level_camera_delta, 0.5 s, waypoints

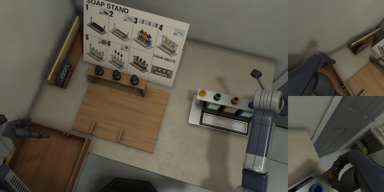R 454 928 301, 0 100 0, 96 0 29, 18, tips 10 30 124, 24 62 125, 6 64 125, -10 41 57, -21 40 52. L -375 875 211, 59 75 30, 75 -39 -53, 96, tips 15 12 123, 21 -106 124, 4 -106 125, -13 -107 122, -28 -104 102. Base. Camera 1072, -1 94 35, 100 1 0

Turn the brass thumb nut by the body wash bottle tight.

R501500500500564499485t511523492i498492497m500489495r500502499l500501499 L500500500501501500500 B500500500
